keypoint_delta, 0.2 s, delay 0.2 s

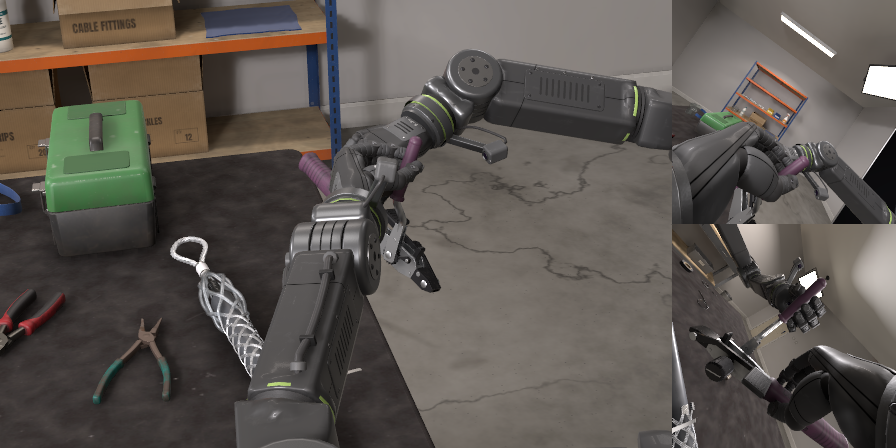R 8 522 1108, -54 82 -18, -49 -48 -73, 18, tips 13 24 104, 19 54 105, 3 54 105, -11 54 102, -23 51 92. L 56 434 1032, 74 12 66, 63 20 -75, 8, tips 12 -28 104, 17 -49 104, 3 -48 106, -11 -49 102, -24 -46 92. Camera 802, -2 44 90, 100 4 0

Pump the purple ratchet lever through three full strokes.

R501498500492493489506507510t502529488i499483494m500493497r500496499l500498500 L453508544474491530481522510t502481492i500508497m501508496r501503498l499499500
